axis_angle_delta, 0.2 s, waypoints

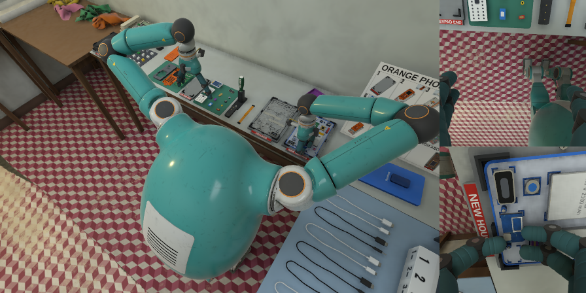R 395 -175 7, 0 -19 -98, 100 -3 0, 15, tips 0 -16 129, 12 17 131, -12 14 129. L 277 279 200, 0 0 -100, 0 -100 0, 126, tips 0 75 145, 12 -74 147, -12 -74 147. Base. Camera -213 -258 827, 42 38 -82, 59 -80 -6

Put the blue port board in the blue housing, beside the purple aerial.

right position: 0.0 0.0 0.0; rotation: -0.98 -0.20 -0.03 0.5; gripper: 1.8; thumb: 0.0 -0.1 0.0; index: 0.0 0.2 0.0; middle: 0.0 0.1 0.0
left position: 0.0 0.0 0.0
base: 0.0 0.0 0.0
